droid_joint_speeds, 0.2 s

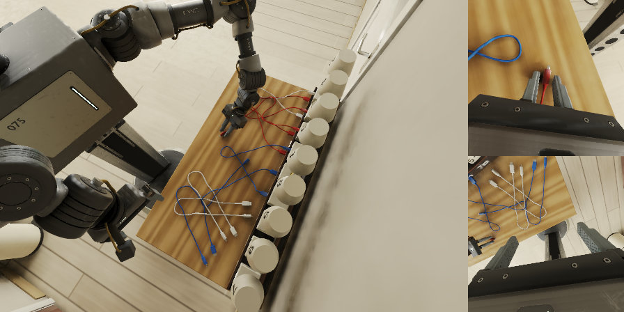R joints 124 6 -101 102 -75 32 -172, 456 -31 1210, 0 0 -100, 0 -100 0, 110. L joints 78 73 -124 105 -35 24 -164, 316 378 866, -13 -63 -77, -98 20 0, 25. Torso joints 826. Camera 668 110 1728, -26 23 -94, 74 67 -4

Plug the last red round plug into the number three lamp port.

[0.00, 0.00, 0.00, 0.00, 0.00, 0.00, 0.00, 0.00, 0.00, 0.00, 0.00, 0.00, 0.00, 0.00, 0.00, 1.00, 0.000]
